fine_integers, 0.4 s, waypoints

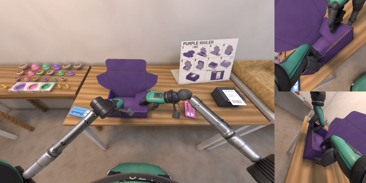R 437 -27 61, 9 31 -95, 23 92 32, 29, tips 15 18 125, 15 80 125, 6 43 74, -10 40 66, -22 39 60. L 398 117 43, -5 1 -100, -99 15 5, 0, tips 15 -37 123, 21 -49 125, 4 -48 123, -12 -45 121, -28 -82 110. Base. Head 3 43. Camera 120 5 549, 66 4 -75, 5 -100 0
43653,-2713,6102,3800,30255,4962,2893,1499,1797,12457,1491,8035,12539,619,4344,7428,-1016,4007,6567,-2157,3889,5990,39754,11651,4337,20283,-23587,-697,0,1543,-3662,12347,2118,-4924,12508,402,-4759,12341,-1171,-4521,12063,-2759,-8217,10960,0,0,0,536,7579

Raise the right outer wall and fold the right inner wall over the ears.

44052,-2692,5702,3118,31053,730,1806,1503,2505,12360,1511,7163,12536,619,4346,7170,-1020,4010,6512,-2057,3889,5840,39719,11438,3899,20213,-23618,-710,0,1932,-6843,10765,1809,-2623,11211,483,-4259,11992,-1121,-4335,11954,-2758,-8223,10958,-20,-20,-1,601,7473
